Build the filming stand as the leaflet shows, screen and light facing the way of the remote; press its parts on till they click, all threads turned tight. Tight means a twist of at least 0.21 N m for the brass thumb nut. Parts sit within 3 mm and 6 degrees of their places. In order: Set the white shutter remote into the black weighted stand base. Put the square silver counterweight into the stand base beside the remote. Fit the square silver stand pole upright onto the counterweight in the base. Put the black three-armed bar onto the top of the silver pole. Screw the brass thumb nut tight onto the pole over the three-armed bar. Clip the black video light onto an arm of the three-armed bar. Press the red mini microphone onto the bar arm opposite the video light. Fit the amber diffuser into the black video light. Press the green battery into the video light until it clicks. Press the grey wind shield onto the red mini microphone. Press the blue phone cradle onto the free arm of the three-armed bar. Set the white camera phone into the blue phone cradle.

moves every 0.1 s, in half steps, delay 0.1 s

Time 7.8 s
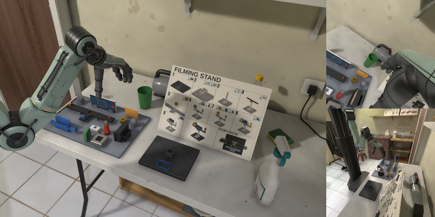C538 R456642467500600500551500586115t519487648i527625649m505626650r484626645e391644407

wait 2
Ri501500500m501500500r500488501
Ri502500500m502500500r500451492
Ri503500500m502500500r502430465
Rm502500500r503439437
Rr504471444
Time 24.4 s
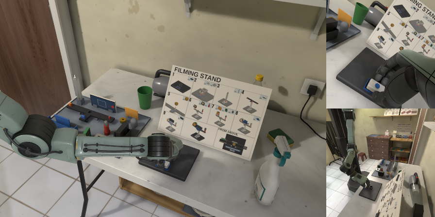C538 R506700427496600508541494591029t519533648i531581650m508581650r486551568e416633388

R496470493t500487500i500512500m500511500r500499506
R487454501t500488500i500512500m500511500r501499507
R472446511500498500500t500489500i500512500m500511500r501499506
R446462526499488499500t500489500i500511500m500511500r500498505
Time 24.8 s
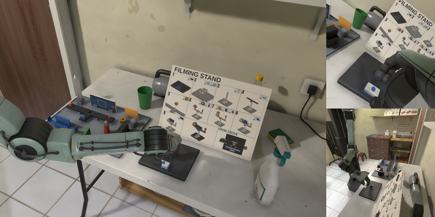C538 R503690427497600508541494591058t519518648i531596650m508595650r487549576e411636388

R422484536499480499500t501488500i500511500m500511500r500499503
R411498541499476499500t501489500i500510500m500510500
R407502543496476499500i500506500m500507500
R403502544497478500500
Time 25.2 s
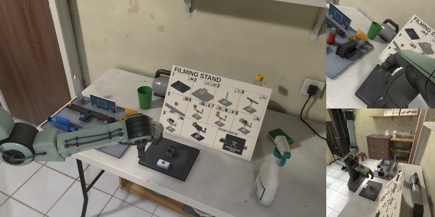C538 R484688436498600505525496597084t520505648i531608650m508607650r487548579e398643391

R403502544497478500500
R403502544497478500500
R403502544499478499500
R404500546499478499500
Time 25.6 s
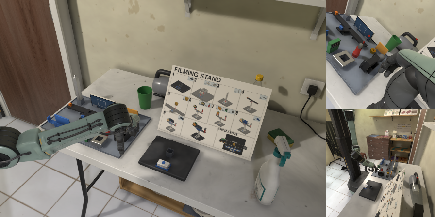C538 R463688445500600503509497600086t520504648i531609650m508609650r487548579e384649393

R404500546497478500500
R407502543499480501500
R411502538499480501500
R428502533500484500500
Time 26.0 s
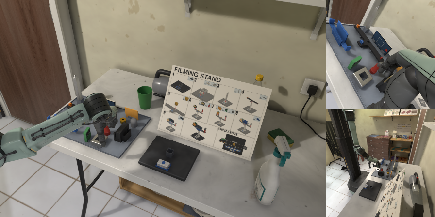C538 R442688454500600500494500600086t520504648i531609650m508609650r487548579e372651393

R448500524500488500500
R472500511
hold
R499502501
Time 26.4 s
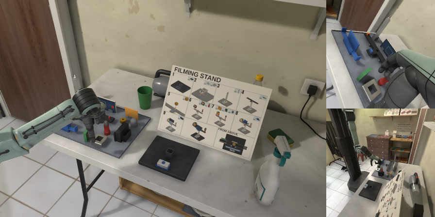C538 R435688457501600500488500599086t520504648i531609650m508609650r487548579e368652392

hold
hold
hold
R499522518
R497546534
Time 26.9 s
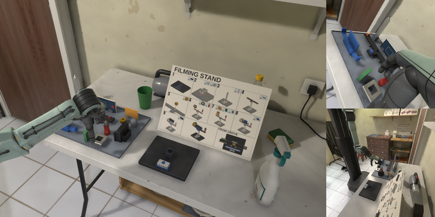C538 R435689458500600500488500599086t520504648i531609650m508609650r487548579e368652393

R496560533
R497562523500498500500
R499554510
R500540503
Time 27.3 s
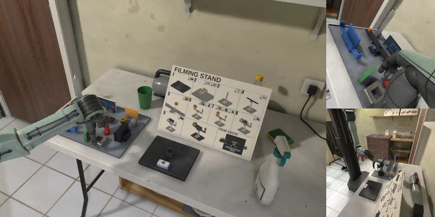C538 R435702464500600499487501599086t520504648i531609650m508609650r487548579e369652394

R499522501
hold
hold
hold
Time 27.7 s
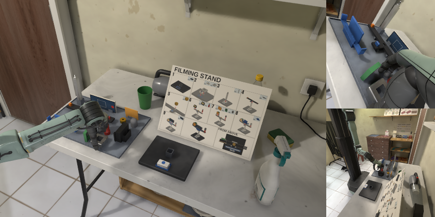C538 R434706465500600500487500599086t520504648i531609650m508609650r487548579e368652394

Rt500506500i500495500m500496500
Rt500508500i500494500m500495500
Ri500494500m500495500
Rt500506500i500494500m500495500
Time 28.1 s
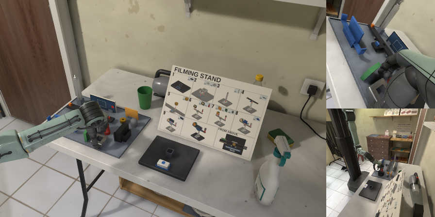C538 R434706465500600500487500599074t520510648i531603650m508604650r487548579e368652393

Rt500505500i500494500m500495500
Rt499505500i500494500m500495500
Rt499500500i500495500m500495500
R500500500i500495500m500495500
